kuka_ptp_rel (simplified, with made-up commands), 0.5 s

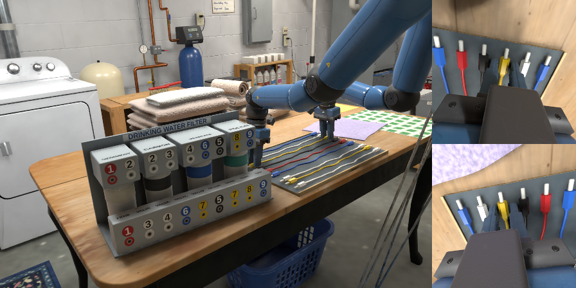R joints 32 5 93 -6 -97 79, 401 -445 29, -4 -10 -99, -93 38 0, 22. L joints -33 38 44 -5 -82 101, 556 -68 29, 3 9 -100, 92 -39 0, 22. Torso joints 698. Base. Camera 87 926 485, 50 -80 -33, -86 -51 -5

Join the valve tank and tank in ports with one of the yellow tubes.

R: PTP_REL {A1 0.21, A2 0.47, A3 -2.21, A4 0.37, A5 1.50, A6 -0.01}
L: PTP_REL {A1 0.03, A2 1.56, A3 -4.73, A4 -0.04, A5 3.07, A6 0.27}
